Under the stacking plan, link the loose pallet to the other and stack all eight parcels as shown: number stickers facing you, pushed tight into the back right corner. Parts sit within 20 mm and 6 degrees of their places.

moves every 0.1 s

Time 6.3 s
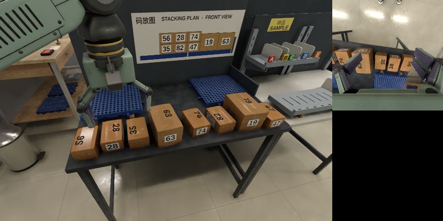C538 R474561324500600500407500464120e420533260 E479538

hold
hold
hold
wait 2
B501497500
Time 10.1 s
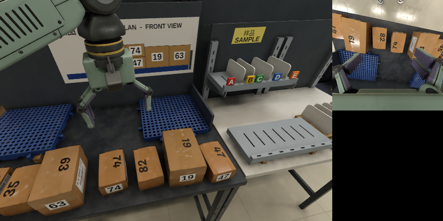C538 R474561324500600500407500464120e420533260 E479538

hold
hold
hold
hold
E501500
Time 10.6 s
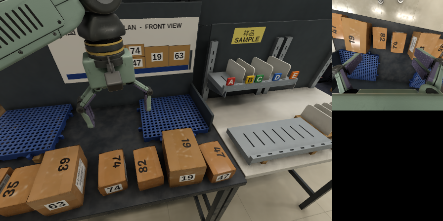C538 R474561324500600500407500464120e420533260 E479538

E516500
E542499
E567498
E576498
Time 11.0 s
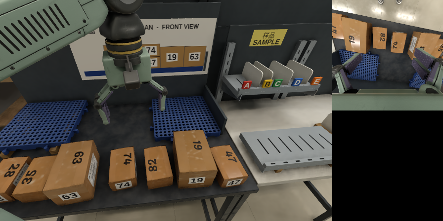C538 R486561327500600500403500476120e424533270 E486538

E562498
hold
hold
hold
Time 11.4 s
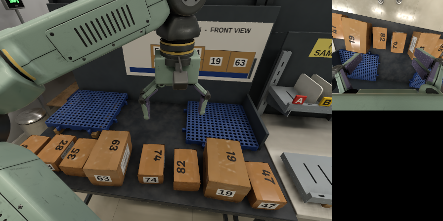C538 R507561328500600500400500497120e434533285 E498538

hold
hold
hold
R499501502500498500500
R496505510502490502500
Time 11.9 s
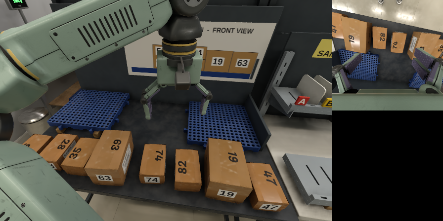C538 R507562328500600500400500495120e434533285 E499538

R493510519505480503494e502496498
R490515528508471504500e501503506
R487518534510465505489e502505509
R485521538511462505500e503507513
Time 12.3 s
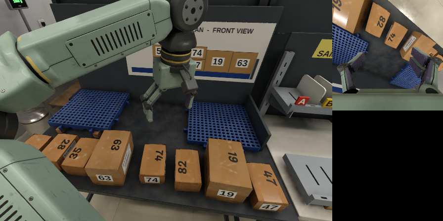C538 R502568340491599509412496453109e435533287 E499538

R485521538512462505495e505503511
R484521538514462505500e505506514
R483521539515462505493e506505514
R483521539516463505500e506511519
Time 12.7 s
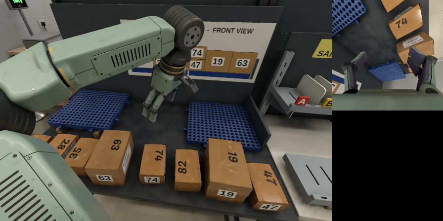C538 R496576354479596517443502418101e437536293 E499538

R482522539517463505491e509507518
R481523540518464505500
R480522540519465505490e513500516
R479522540520465505500e512513524
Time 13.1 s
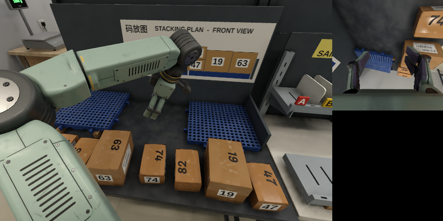C538 R487586372459588524495525403086e442537300 E499538

R479524540521465506490e513518527
R478526540523466506500e516516526
R477524540524467507489e519513525
R476524540524469508500e521516526
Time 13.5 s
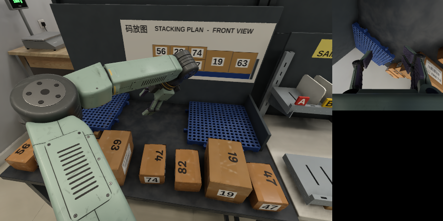C538 R478596388439575525535554423073e448544311 E499538

R476525541525469508487
R475526540526470509500
R474526539527471511487
R473528537527475514500
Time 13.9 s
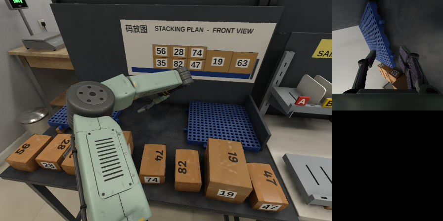C538 R467607405420557519549580466057e459554323 E499538

R473529533525479517490
R475528523519486520500
R477527515513492522500
R482522508508498520500
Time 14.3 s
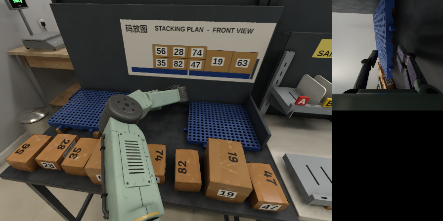C538 R457618413405528513528596495050e471568332 E499538

R486518504505500517500
R493510502502501510500
R497504500
R500500500500500501500
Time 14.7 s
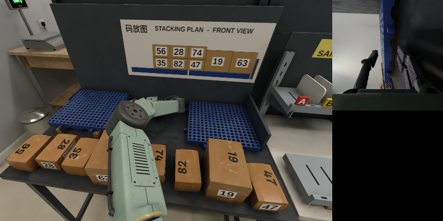C538 R454621414402516514516599498050e474574333 E499538

hold
hold
hold
hold
R489501501500500502500
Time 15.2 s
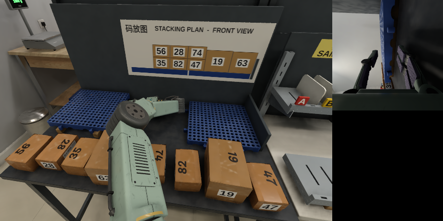C538 R455621414402516514515599498050e474574334 E499538

R478502501500500503500
R471502501501500504500
R471501501501500504500
R473501501501499504500
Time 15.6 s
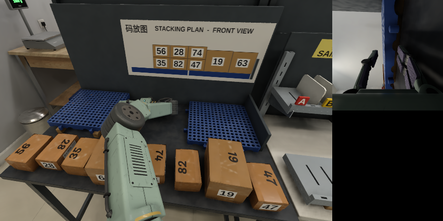C538 R446622414402511514511599499050e471575332 E499538

R476502501500499504500
R486501501
hold
hold
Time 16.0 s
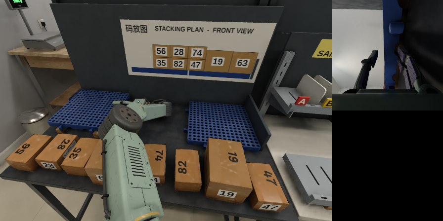C538 R438622415401507513507600499050e469577332 E499538

R500500500500500500472
hold
hold
hold
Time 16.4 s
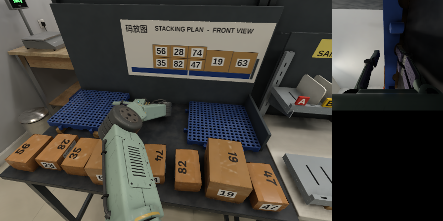C538 R438622415401507513507600499038e469577332 E499538

hold
hold
hold
hold
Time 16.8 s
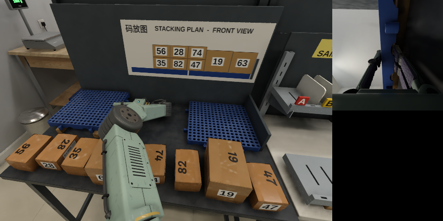C538 R438622415401506513506600499027e469577332 E499538

R501501500500500499492
hold
hold
hold
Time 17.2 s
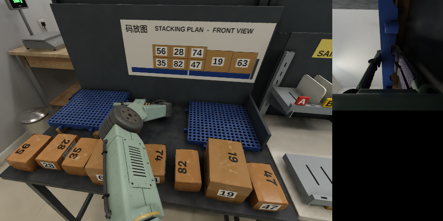C538 R438622415401505513505600499027e470577332 E499538

hold
R501488496500501498500
R502475491500502497500
R502461487500503498500
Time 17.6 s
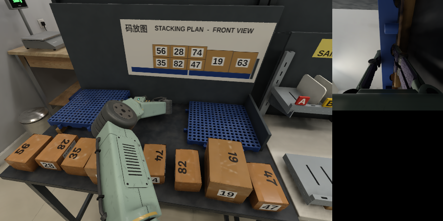C538 R439616412402509516509600499026e466572330 E499538

R502455484500503500504
R503455484500502500500e483465484
R503455483500503500500
R503457479499506500500
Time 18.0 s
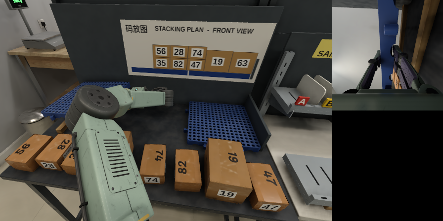C538 R440599406403512521511599498026e459557323 E499538

R502462473499510499500
R501473469499513498500
R501483467499515497500e467472457
R501490468498516497500e461487455
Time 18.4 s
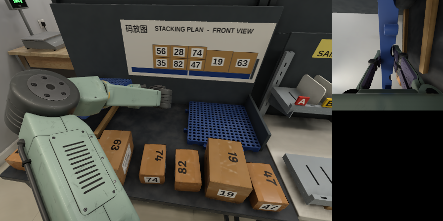C538 R442590393410518540516598493026e447541308 E499538

R500491468498517497500e457497451
R500491470498518498500e459500449
R500492472498518498500e464503447
R500493474498517498500e467506445
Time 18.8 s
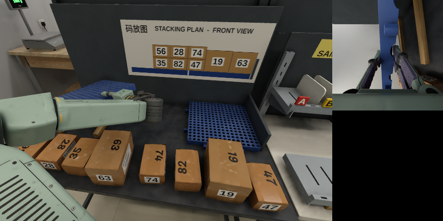C538 R442587381425524561518597484026e431540286 E499538

R500494475498517498500e469512444
R500494477498518498500e472517442
R501495479498518498500e475522441
R502496482498518499500e479527443
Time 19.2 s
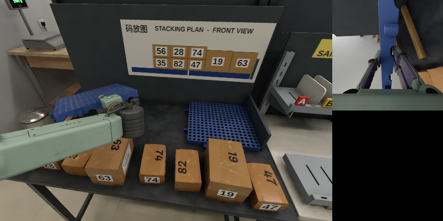C538 R443585372444530577518595475026e419546262 E499538

R504497485498518499500e484529448
R506498487498518499500e490523450
R509499490499518499500e497513456
R512500493499519500500
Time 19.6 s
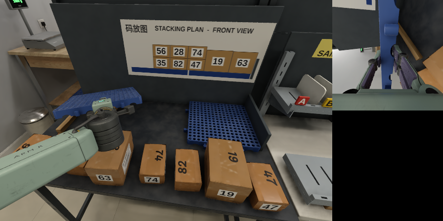C538 R446585367467535588512594468026e415554241 E499538

R515502496499519500500
R519503499499519500500
R523505502499518500500
R530507504499518500500
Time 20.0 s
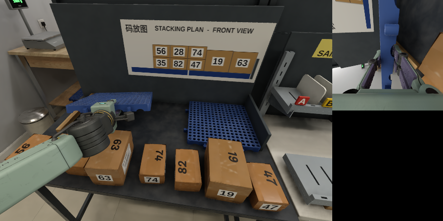C538 R454586367492537592503593463026e416555232 E499538

R537510505500517500500e499501509
R543513508500514500500
R546515511501511500500
R543517513501507500500
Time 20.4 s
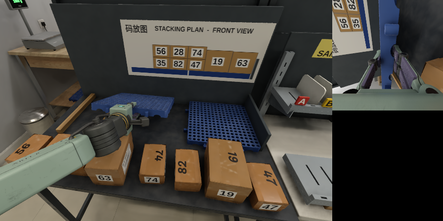C538 R472592371509538592496592462026e414557240 E499538

R537518513501505500500e493523539
R529516513
R521514512501502500500
R511508507
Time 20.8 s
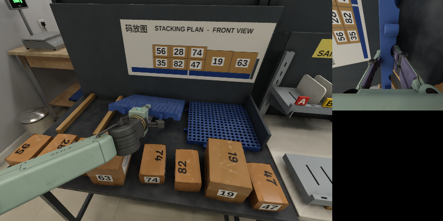C538 R483599376512538592494592462026e412565255 E499538

hold
hold
hold
hold
hold
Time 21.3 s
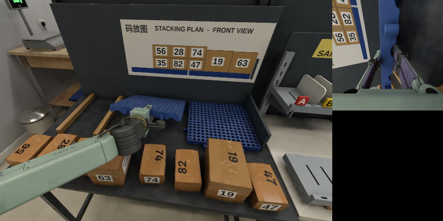C538 R483599376512538592494592462026e412566256 E499538

R500499500502500499500
R504500500
R510501501501498500500
R516502501500497500500
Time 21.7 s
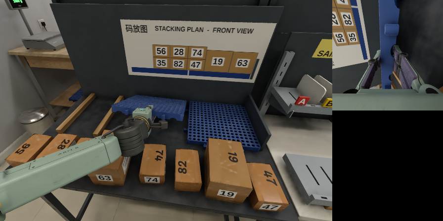C538 R486600377511538592495592462026e412567258 E499538

R517503502500497500500
R514504502
R510504502e504501514
R507505501497500500513e505491511
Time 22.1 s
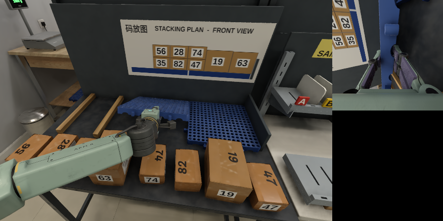C538 R491602377509539592496592461026e413569267 E499538

R503504501492500501500e506481509
R501505502489500501525e508473508
R500505504487500501500e510465508
R500507505485500502524e511471512
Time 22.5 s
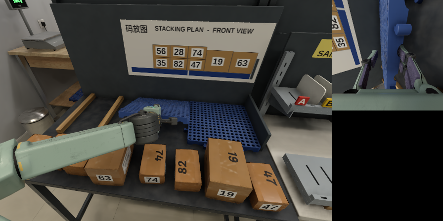C538 R491604379508554584495584447055e416559270 E499538

R500508506484500502500e510484516
R501512505483500502520e509490518
R500514505482500501500e509493519
R500516504482500502522e510496522
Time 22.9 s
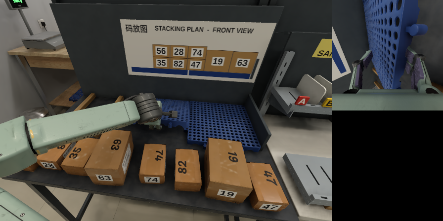C538 R491609381506572569493569428081e420553277 E499538

R501517503483500501500
R501519503483500502520
R500519504484500502500
R500519505486500501525
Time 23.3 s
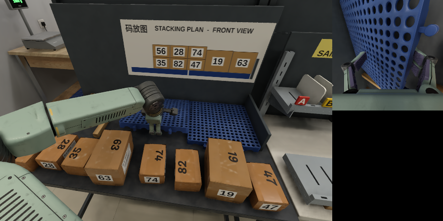C538 R492617382505586550491551414106e425552287 E499538

R500519505489500501500
R500517504491499501500
R500515501492499501500
R501513500493500500500
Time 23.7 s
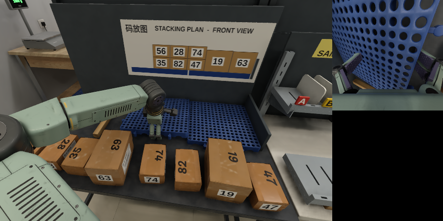C538 R492623383503592539491539408120e428554294 E499538

R500511499494500500500
R500509498495500501500
R499506497497500501500
R500505497497500500500
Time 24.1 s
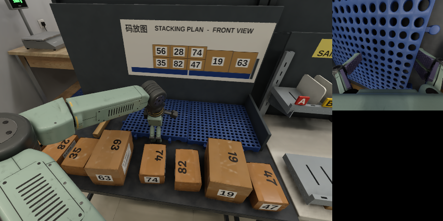C538 R492627382503594533491533406120e429555296 E499538

R499503497
R500502496497500500500
R499501496
R500494497498500500500
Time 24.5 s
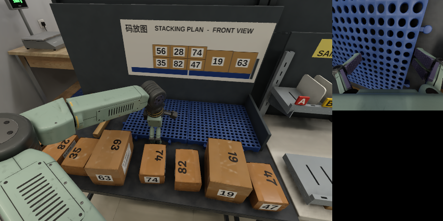C538 R491628381503595530491530405120e429556297 E499538

R499482499
R500469498
R500461496e499492494
R500460494e497498495
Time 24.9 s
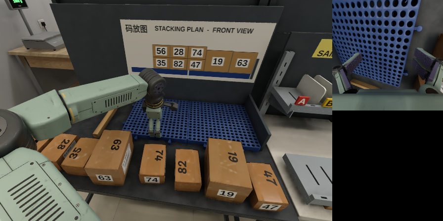C538 R491615380503595530491530405120e430552295 E499538

R498466494e498497495
R499477495e500494496
hold
R500498500
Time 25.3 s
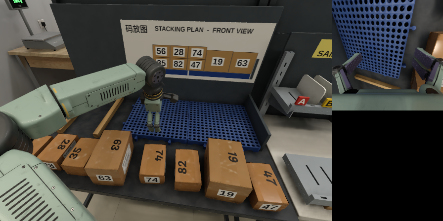C538 R491607378503596529491529405120e429551293 E499538

hold
R500500500
R496498496500495499500
R489496488499487497500
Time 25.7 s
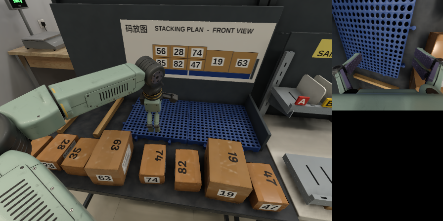C538 R490606377503596529496529405120e429551292 E499538

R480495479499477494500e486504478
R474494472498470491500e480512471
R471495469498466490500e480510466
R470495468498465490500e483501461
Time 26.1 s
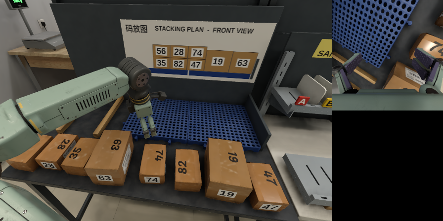C538 R480604366502596528539525411120e422553281 E499538

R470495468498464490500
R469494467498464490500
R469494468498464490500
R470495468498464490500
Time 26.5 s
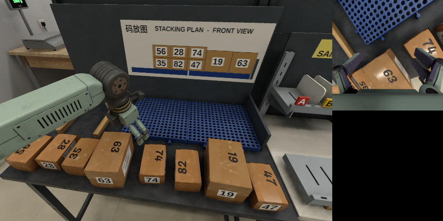C538 R467602353502596528580515442120e417552263 E499538

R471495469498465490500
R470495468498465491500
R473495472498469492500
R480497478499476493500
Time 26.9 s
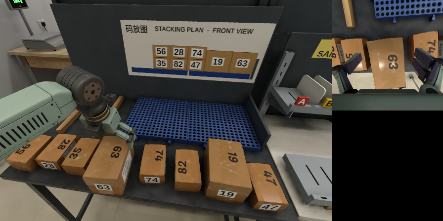C538 R456600340501596526599503485120e416550245 E499538

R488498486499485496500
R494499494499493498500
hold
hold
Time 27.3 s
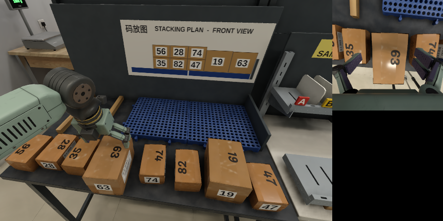C538 R454599338502597526600500495120e416550240 E499538

hold
hold
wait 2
R501501489500501500500
R503504480500502500500
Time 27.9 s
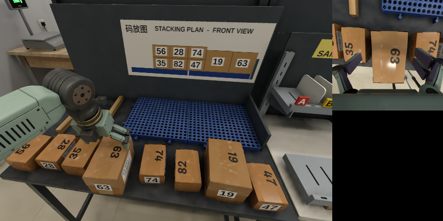C538 R454600335502597526600500494120e416550239 E499538

R503511481
R501519489
R500526496
R500527499
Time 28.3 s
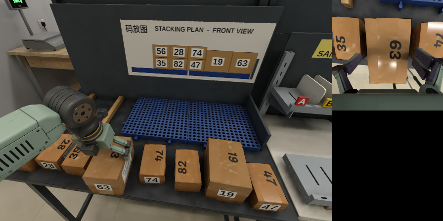C538 R454608331502597526600500493120e416554233 E499538

R501526499
R500523500
R500513500
hold
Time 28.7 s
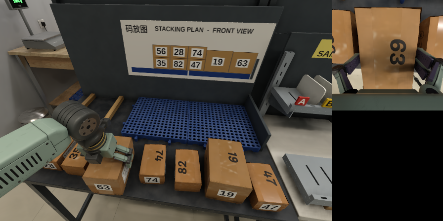C538 R455615331502597526600500493120e415557234 E499538

R500500500
R500500500500500500482
hold
hold
hold
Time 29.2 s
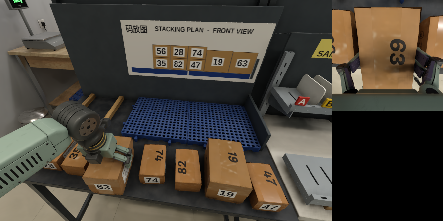C538 R455616331502597526600500493108e415558234 E499538

hold
hold
hold
R500500500500500500496
hold
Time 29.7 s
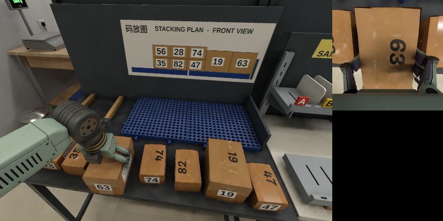C538 R455615331502597526600500493105e415557234 E499538

hold
hold
hold
R500486500
R500472500
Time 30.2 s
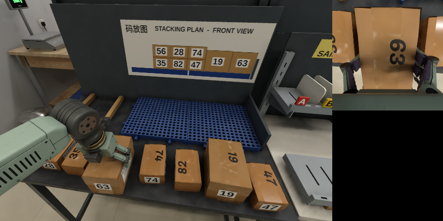C538 R455612331502597526600500493105e415557233 E499538

R499458500
R500453500
R503449502
R509450505e503487514
